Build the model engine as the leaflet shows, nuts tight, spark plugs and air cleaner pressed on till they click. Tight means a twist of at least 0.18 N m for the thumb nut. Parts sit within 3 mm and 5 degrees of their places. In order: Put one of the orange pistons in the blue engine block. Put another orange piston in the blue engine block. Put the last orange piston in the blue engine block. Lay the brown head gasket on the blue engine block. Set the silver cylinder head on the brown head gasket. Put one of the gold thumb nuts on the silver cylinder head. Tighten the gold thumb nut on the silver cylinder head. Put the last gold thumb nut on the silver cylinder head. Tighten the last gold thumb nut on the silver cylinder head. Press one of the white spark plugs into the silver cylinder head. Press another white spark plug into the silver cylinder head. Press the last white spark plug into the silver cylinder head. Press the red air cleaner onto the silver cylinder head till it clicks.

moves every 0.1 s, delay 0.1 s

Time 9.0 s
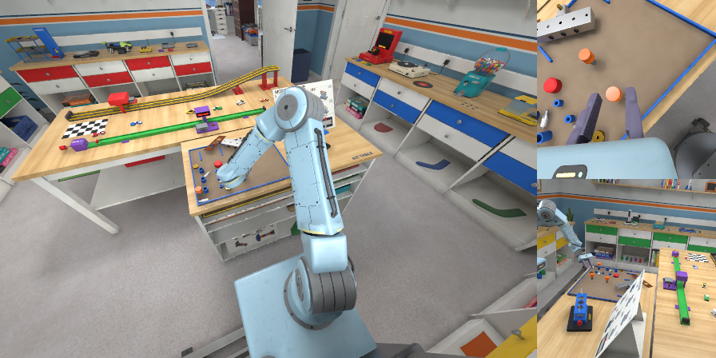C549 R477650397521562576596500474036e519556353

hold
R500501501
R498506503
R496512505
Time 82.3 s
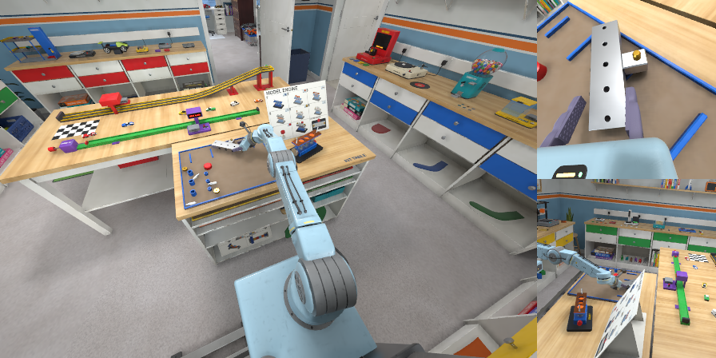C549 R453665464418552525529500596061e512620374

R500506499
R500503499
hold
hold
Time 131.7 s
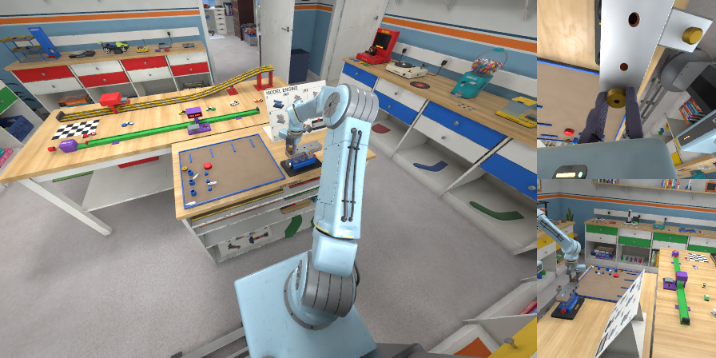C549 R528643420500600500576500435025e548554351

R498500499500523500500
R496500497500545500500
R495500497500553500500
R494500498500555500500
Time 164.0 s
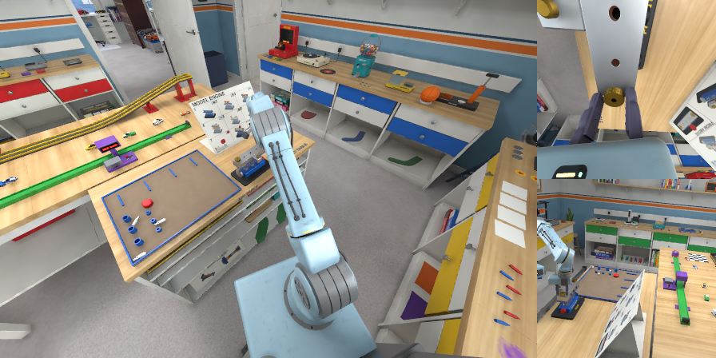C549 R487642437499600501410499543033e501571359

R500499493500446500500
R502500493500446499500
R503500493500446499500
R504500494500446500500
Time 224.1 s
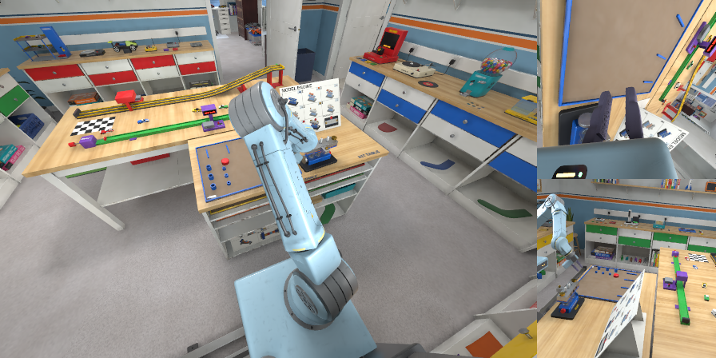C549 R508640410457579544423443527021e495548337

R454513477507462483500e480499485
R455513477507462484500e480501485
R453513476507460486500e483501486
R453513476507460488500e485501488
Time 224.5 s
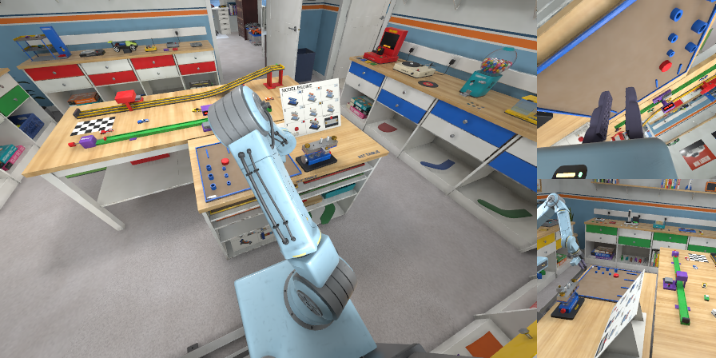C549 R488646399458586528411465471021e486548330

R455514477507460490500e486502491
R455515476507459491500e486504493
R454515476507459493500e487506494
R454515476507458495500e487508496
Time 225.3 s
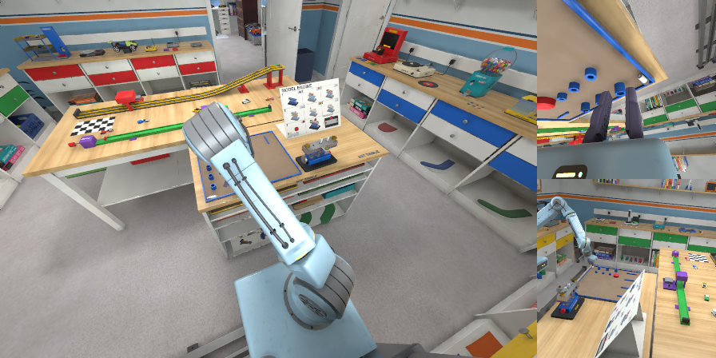C549 R448659378459591494501494400021e474553325

R473511485504475502500
R483507491502485502500
R492503496501492501500
R498501500
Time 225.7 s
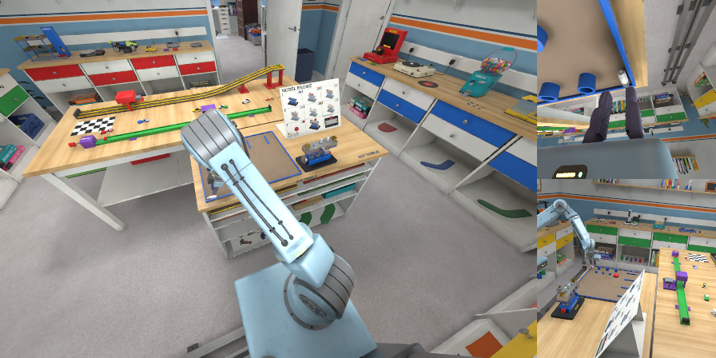C549 R437664372460591485534500406021e471557327

hold
hold
R498503498500501501497
R496506496
R495510495500501500500
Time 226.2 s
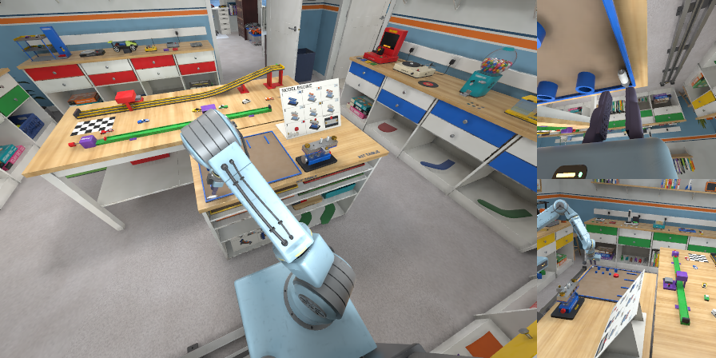C549 R437664372460590485535500406020e471558327

R495511496
R497509497
R499507500
R499505503e496506501
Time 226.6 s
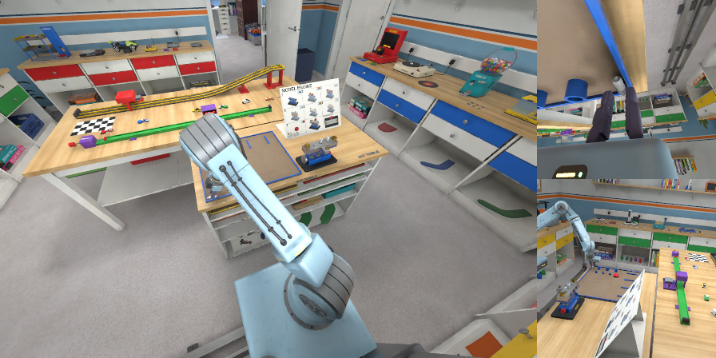C549 R435668370460590486534500406018e469560327

R498502505
R498501505
R498501505
R498503505
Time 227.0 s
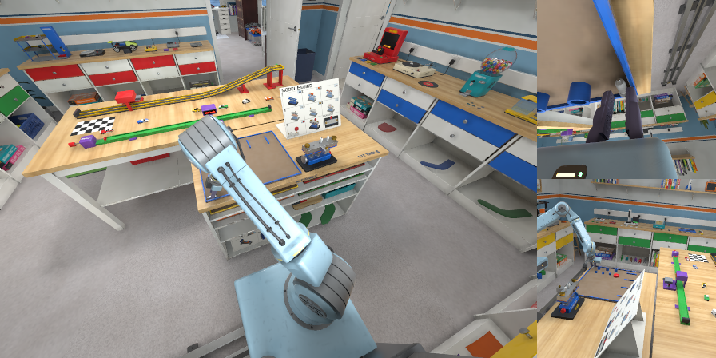C549 R434669372460590486534500406018e468561328

R498504505
R498505504
R499506503
hold
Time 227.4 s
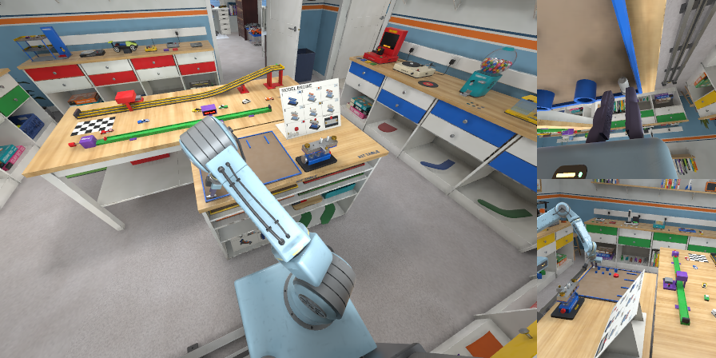C549 R433669374460590486534500406018e468562329

hold
R499505500500500499490
R499504501
R499504502
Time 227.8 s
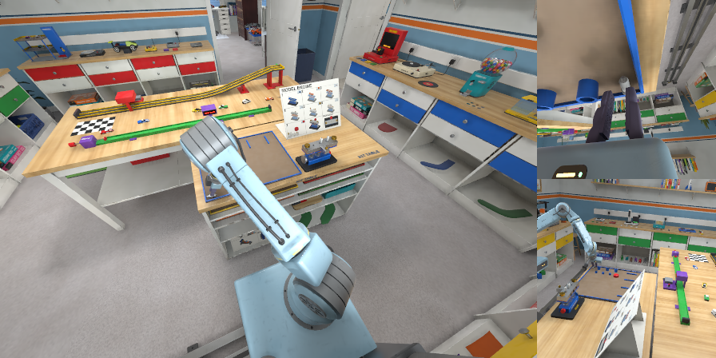C549 R433669374460590486534500406018e468562329

R499504503
R498504503
R498504503
R498504504
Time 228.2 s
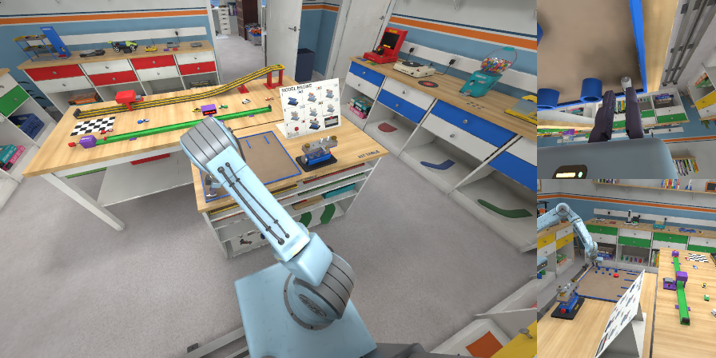C549 R433669375460591486534500406012e468563329

R498503504
R499501502
R499498500500500500513
R501494498
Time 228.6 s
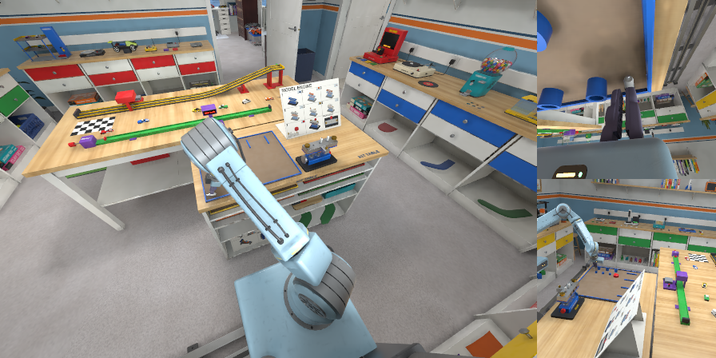C549 R433669377460591486534500406006e468564330

R504489496
R507489494
R507491492
R505496494
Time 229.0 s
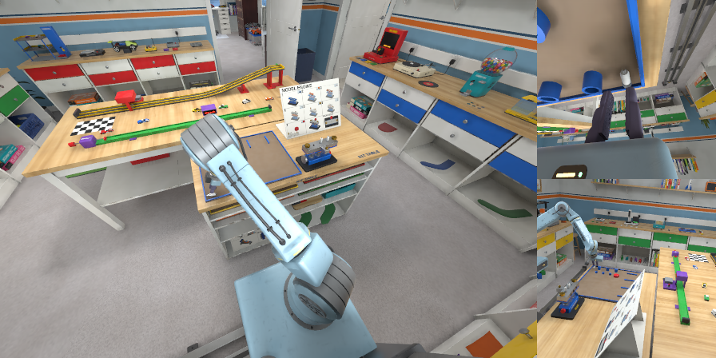C549 R434665375460591486534500406019e470560328

hold
hold
hold
R500501500500501500500
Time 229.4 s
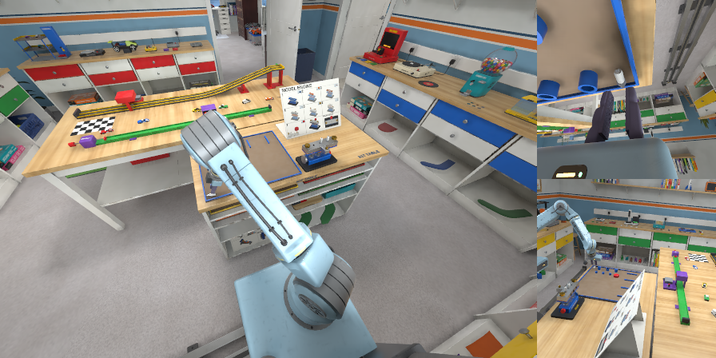C549 R435664374460591486534500406019e471558327

R501503501500503500500
R502507501500504500500e496504500
R502510501500505500500e495506501
R500513501e496507503
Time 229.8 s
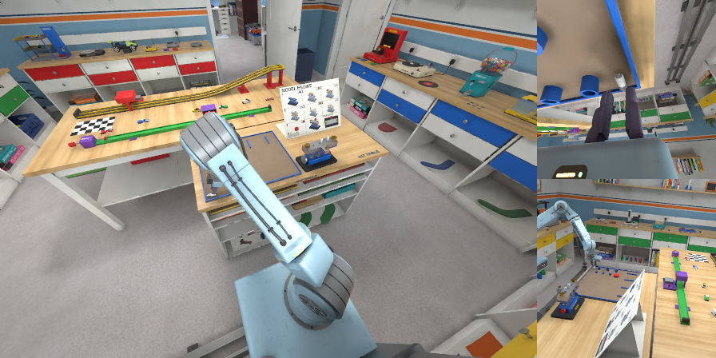C549 R436666374460591488529500404019e470559327

R500514500e496509506
R500512500
R500507500
R500504500
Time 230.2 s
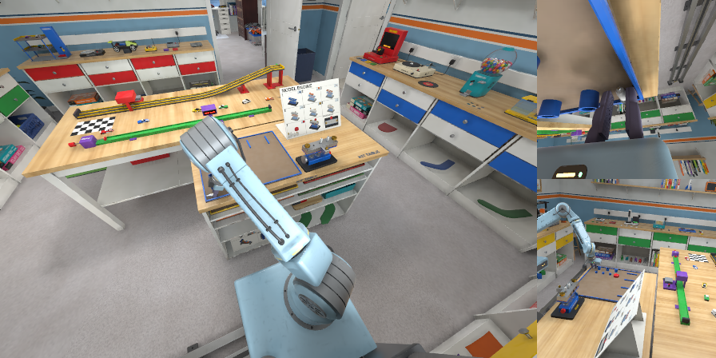C549 R436671374459591488528500404019e468563329

hold
hold
R500500500500500500481
hold
hold
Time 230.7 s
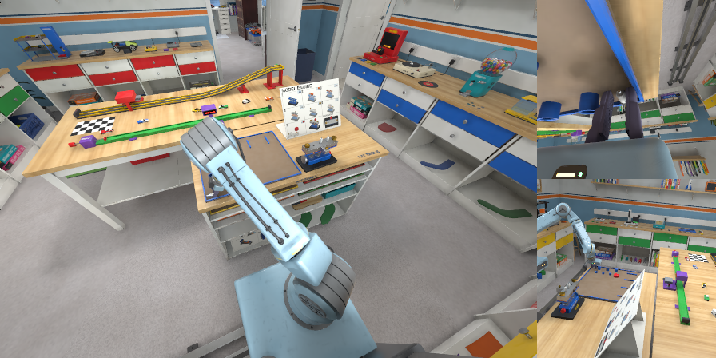C549 R436672374459591488528500404017e468563329

hold
hold
hold
hold
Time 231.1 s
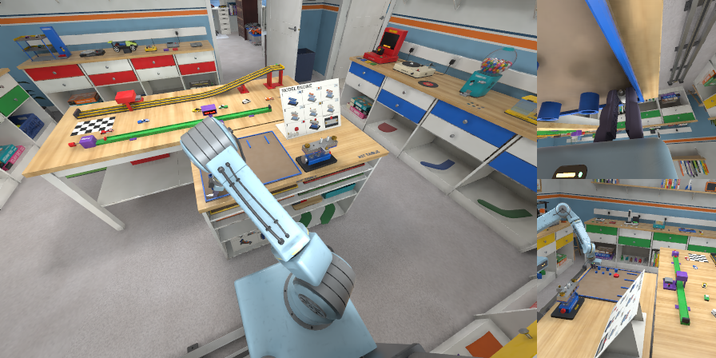C549 R436672374459591488528500404011e468563329

hold
R501495501
R503490502501500499500
R512482506504499497500
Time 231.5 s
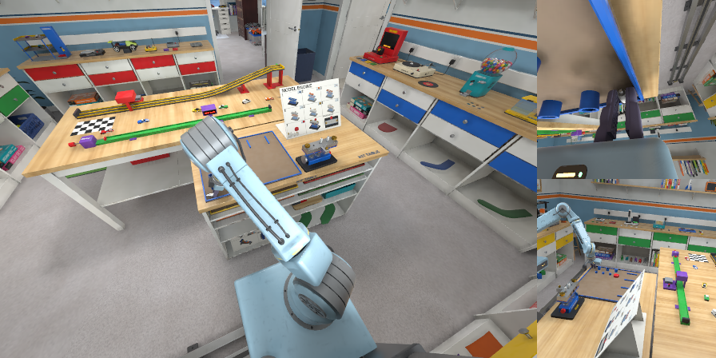C549 R436670374459591489528500404011e468563329

R523477511507497494500
R537474517511496491500e509480486
R546474522514495488500e508481485
R552475525515494486500e509482486
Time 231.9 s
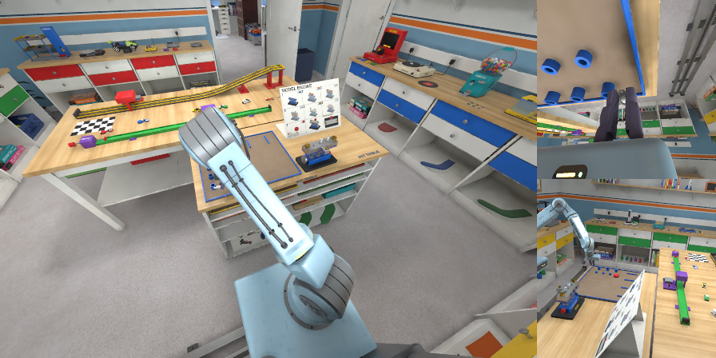C549 R446662379467594497531508405011e472555325

R553477526515494485500e508486489
R555478527515493483500e506488490
R555479526515493483500e505491492
R556479527515494483500e504493494
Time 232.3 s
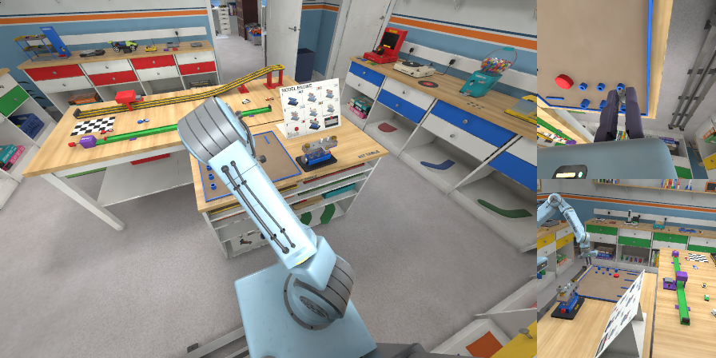C549 R472650392491598520545522413011e476549320

R555479527515494483500e503496497
R557480527514493481500e502498501
R557482527514494481500e502500504
R556483527513494481500e503502507
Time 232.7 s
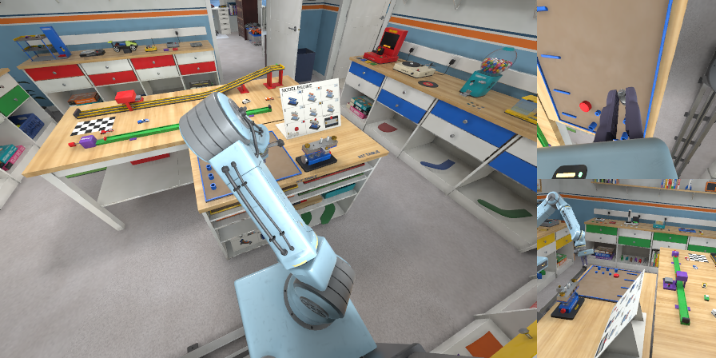C549 R496641404513590541559526424011e478546319

R556483527513495481500e508502511
R557483527513495480500
R556483527512495480500
R557484527512495479500
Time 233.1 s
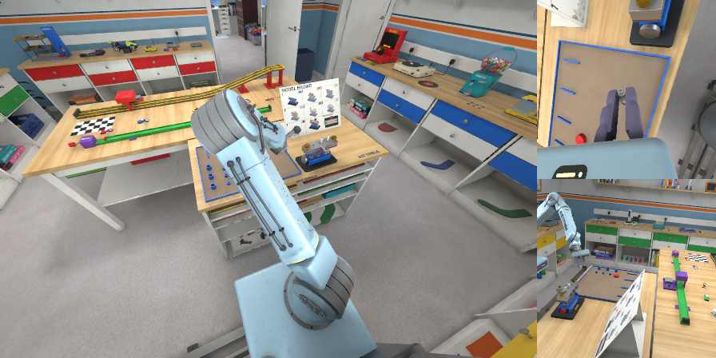C549 R521633415533574559572521434011e481547324

R557486526512496479500
R556489525511497479500
R551493524510497480500e507523531
R542500520509498484500e508523530
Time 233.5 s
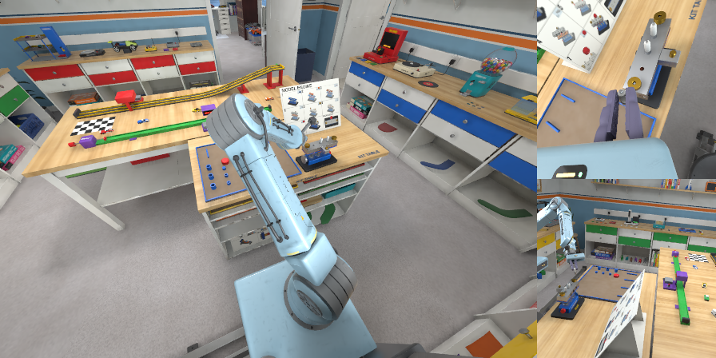C549 R545628427549550572580507440011e483553334

R530507514506499489500
R516511508503499493500
R506511502
R501506500
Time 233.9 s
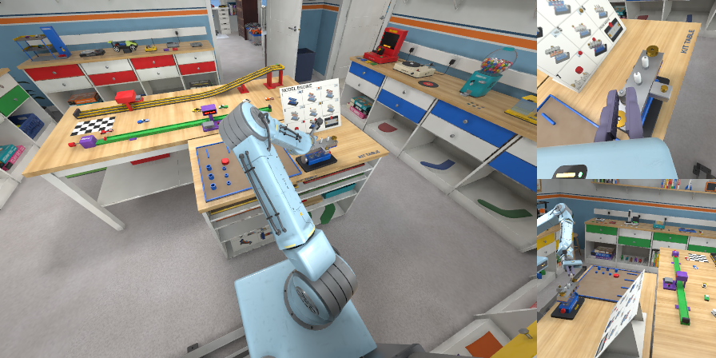C549 R556631432554537576582500442011e486563345

R500503500
hold
hold
R502502501501500500500
R504504503
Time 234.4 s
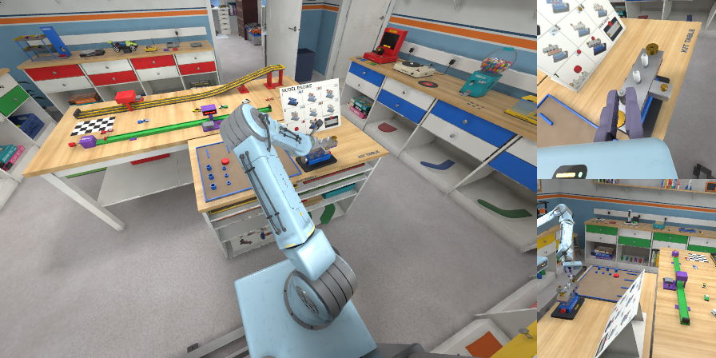C549 R557632432554537576582500442011e486564346

R505506505
R505508505
R503508503501500500500
R501507501
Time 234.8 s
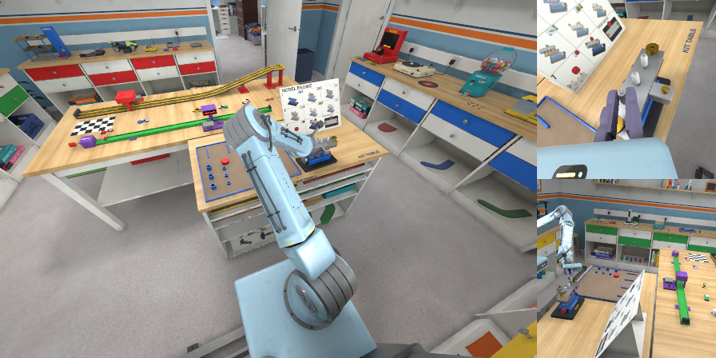C549 R559634434554536576582500442011e487566349

R500506500
R500507500
R500507500
R500507501
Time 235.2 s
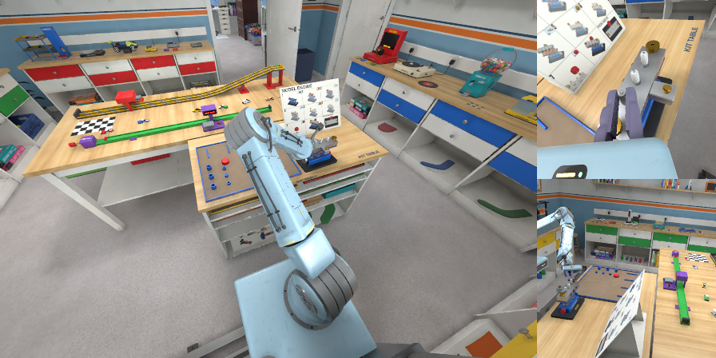C549 R559636434554535577582501442011e487568350

hold
hold
R500507500
R500510500
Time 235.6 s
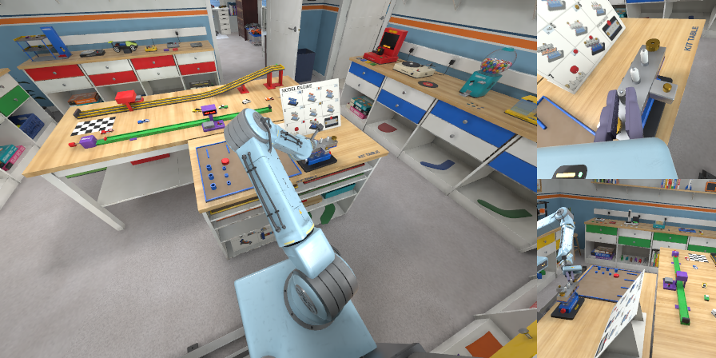C548 R559637435554535577582501442011e487569350

R500513501
R500515501
R501515501
R500517500
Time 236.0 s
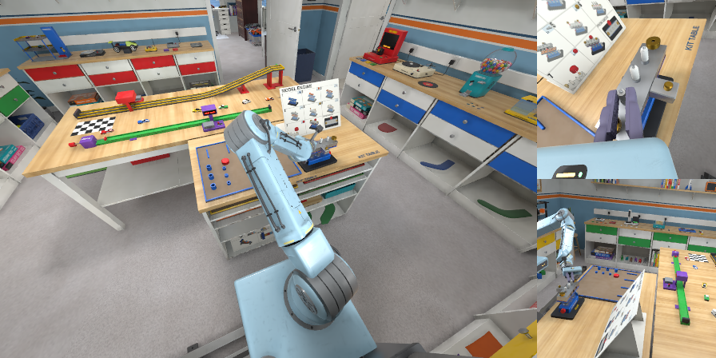C548 R559638435554534577582501442011e486571351

hold
hold
R501512500
R501506500
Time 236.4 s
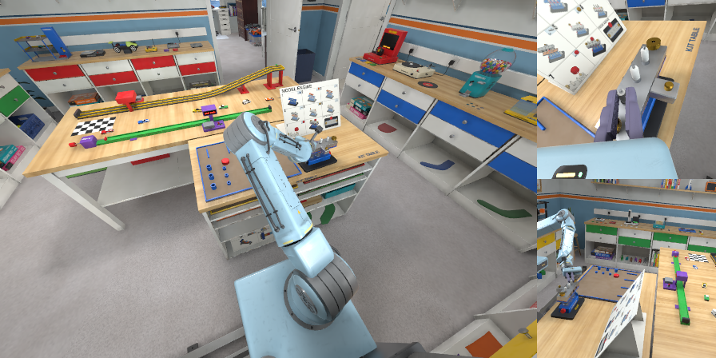C548 R559639435554532578582502443011e486572352

R501503500e507491498
R501500500e506492498
R501499499
hold
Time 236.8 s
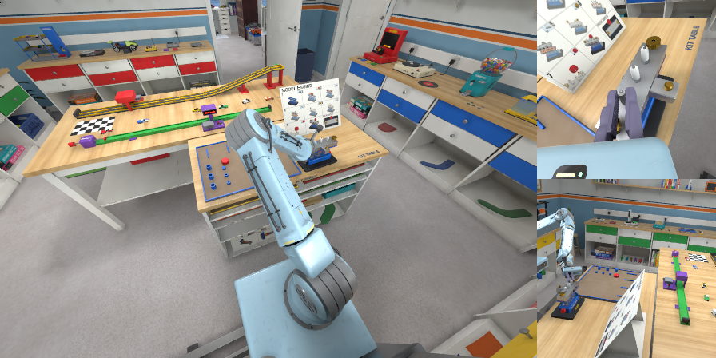C549 R559638435554535577582501442011e487569351

hold
R500500500500500500500
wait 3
R500500500500500500510
hold
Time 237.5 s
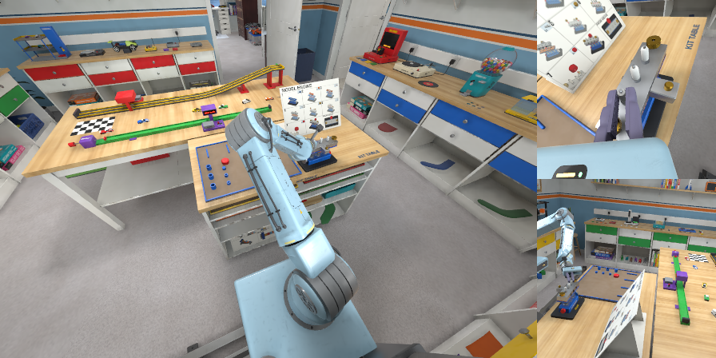C549 R559638435554535577582501442011e487569351

hold
hold
R500499500
R501499499
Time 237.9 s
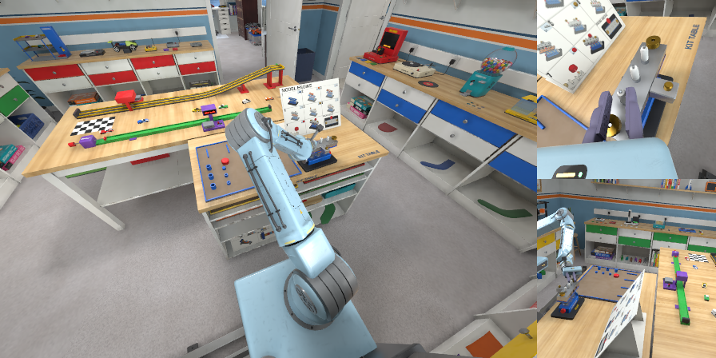C549 R559638435554535577582501442021e487569351

R502499498499500500500
hold
hold
R500500500
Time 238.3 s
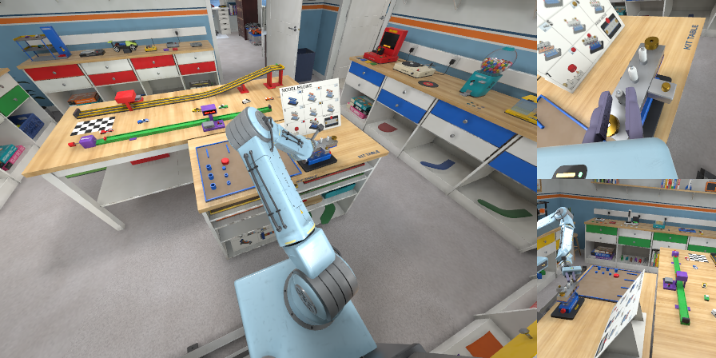C549 R559638434554536576582501442021e488568350

hold
R500498500
R500493500
R498486500
R495480500499499500500
R485481501498497501527
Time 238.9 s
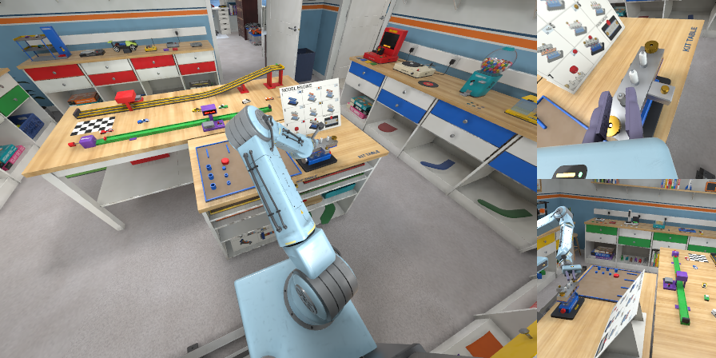C549 R559635434554536576582501442021e488566349

R470492501495494501500
R455504501493491501500
R445514501492488502500e491492486
R439520501491486502500e493493488
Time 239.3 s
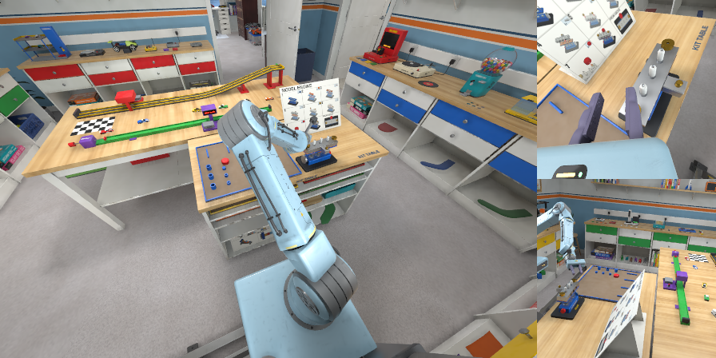C549 R547631434546542578586498450040e485560342

R436521501492485502500e493496490
R436521501493485502500e493498493
R438521500494485502500e491502495
R436521500495484502500e489505496
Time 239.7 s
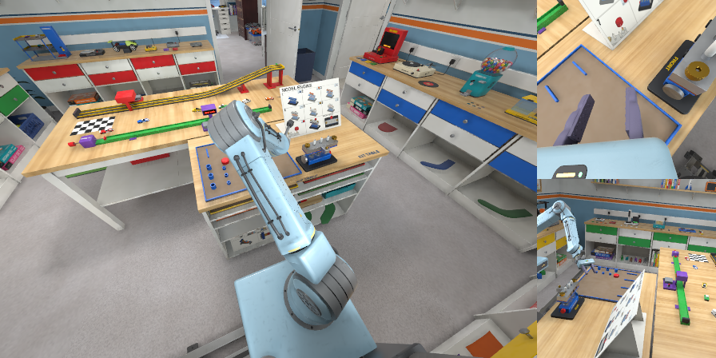C549 R523638434530551581594496468048e481558338

R436520501496484502500e492506498
R436520501497483502500
R436520500498483502500
R436520500499483502500
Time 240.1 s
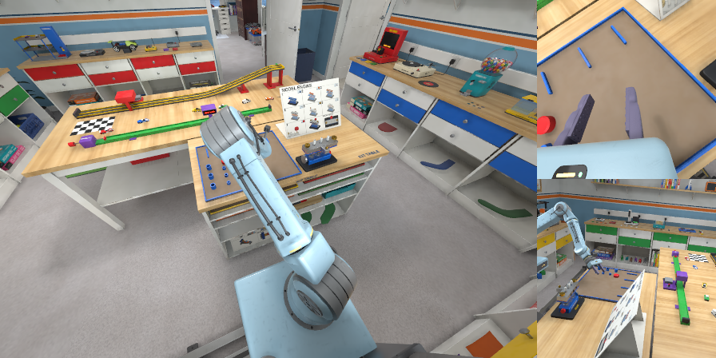C549 R491648434506558581600497495048e477561337

R437519500500483501500
R439518500501484502500e494515507
R442518500501485502500
R450515501502486502500
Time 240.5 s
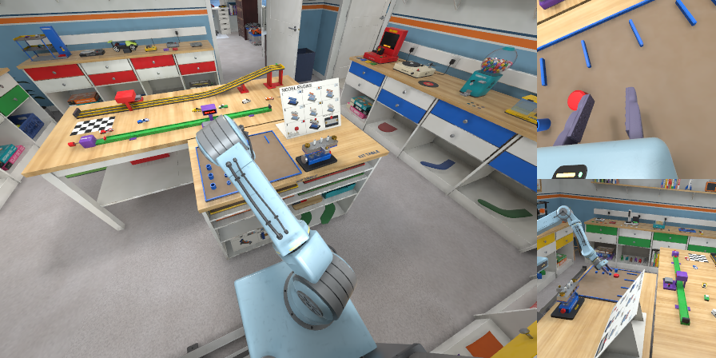C549 R463657434485558580598499520048e473567338

R464511500502490501500
R479506500501494501500
R491503500
hold
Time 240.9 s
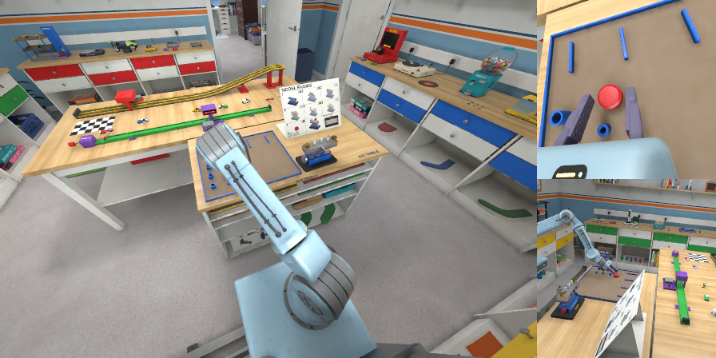C549 R446662434471556578594500535048e470573340

hold
hold
R498500502
R496502503
R495506504
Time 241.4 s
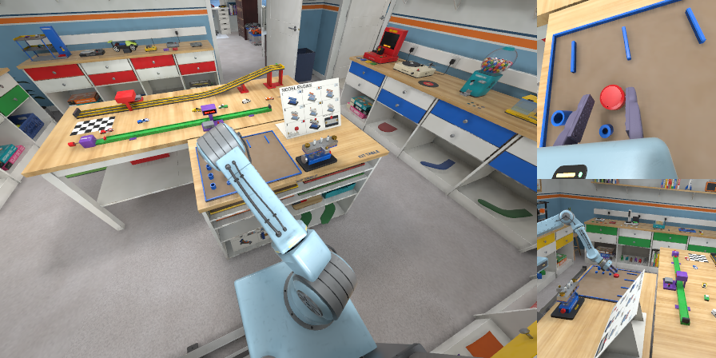C549 R446662434471556578594500535048e470574341

R495510504
R496512503
R499514501
R499511500
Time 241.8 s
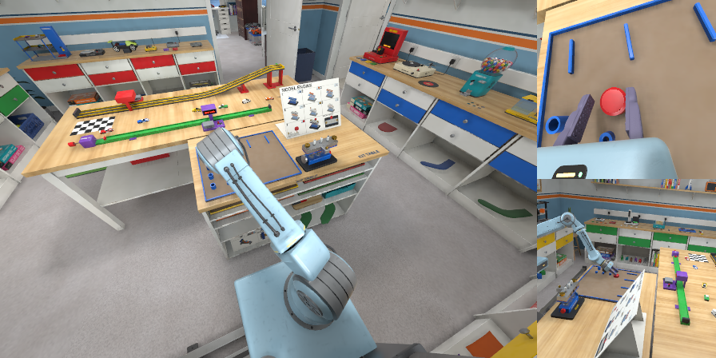C549 R444666436471556578594500535048e469578342

R499507500
R499503499
hold
hold
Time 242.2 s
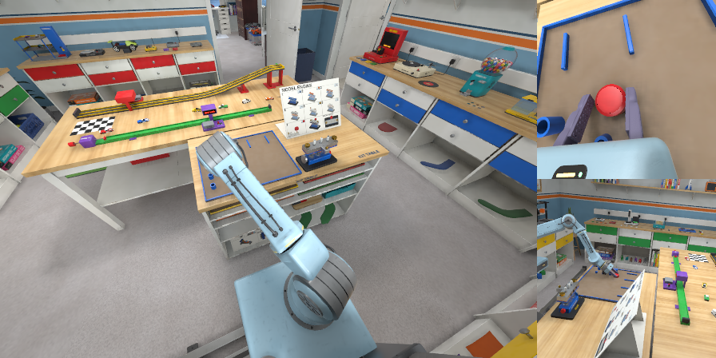C549 R443669436471556578594500535048e467581342

R500500500501500500460
R500500500501500500460
R500500500500500500460
R501500501500500500490
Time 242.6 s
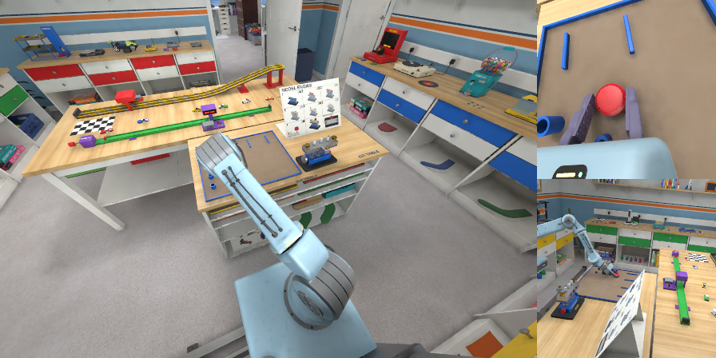C549 R443669436471555578594500535043e467581342

R500500501500500500490
R500500500500500500490
hold
hold
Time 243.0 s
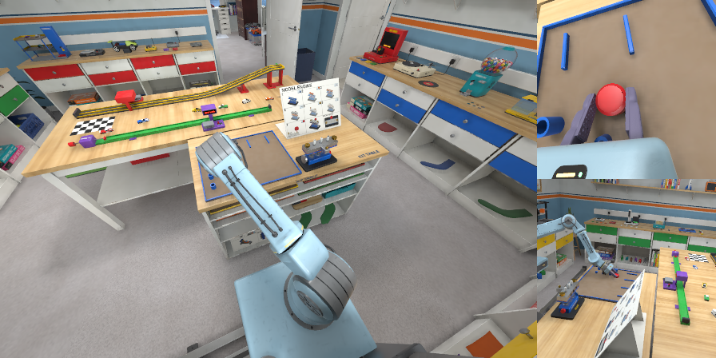C549 R443669436471555578594500535041e467581342

hold
R501495500
R504489500
R514481499500501500500e513480500
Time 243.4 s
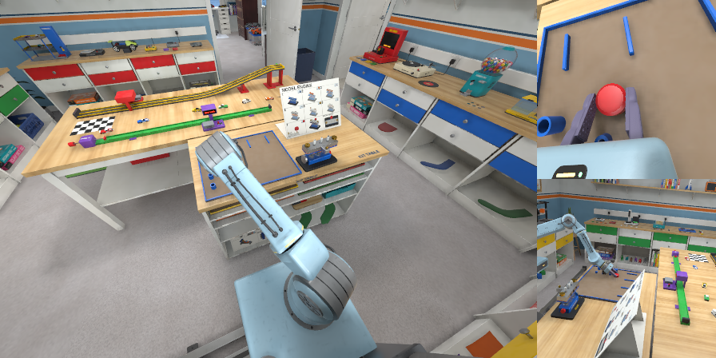C549 R444668436471555578594500535041e467580342

R527476498499502500500
R541474497499503500500
R552475496500503500500
R558476496500503500500
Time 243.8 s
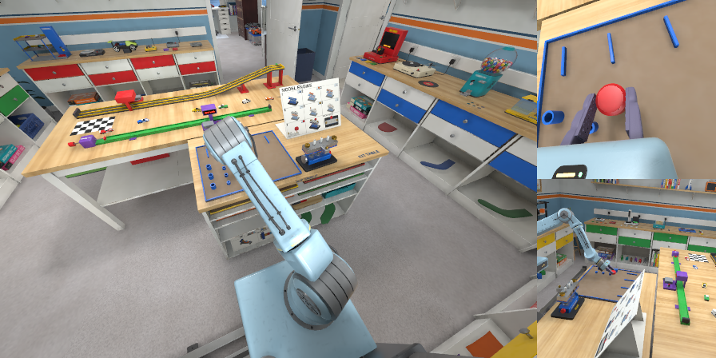C549 R458658435473556579595500532041e475569342

R559478496499504500500
R559480496499504500500e538473502
R560480495500504500500e540475502
R561481495500504500500
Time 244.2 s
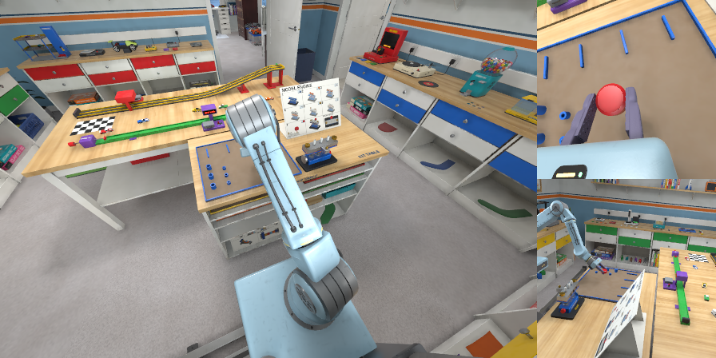C549 R480649433477556580596500528041e491557343

R560482496500503500500
R560483496500503500500
R561484496500504500500
R562485495500504500500
